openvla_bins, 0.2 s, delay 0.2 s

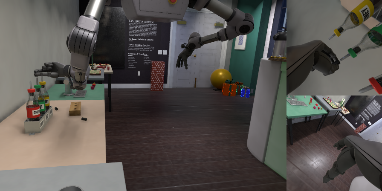R 283 -209 1518, -3 97 24, -35 -23 91, 96, tips 15 -12 123, 26 105 124, 5 106 125, -16 106 122, -40 102 103. L -536 -110 1054, -82 11 -56, 57 23 -79, 9, tips 15 -35 123, 21 -59 125, 5 -60 125, -12 -43 56, -28 -40 51. Base. Camera 1188, 3 -97 -24

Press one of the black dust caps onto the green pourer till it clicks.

128 128 128 128 128 128 255 128 128 128 128 128 128 128 128 128 128 128 128 128 128 128 128 133 130 128 128 128 0 128 128 128 128 128 128 128 128 128 128 128 128 128 128 128 128 128 128
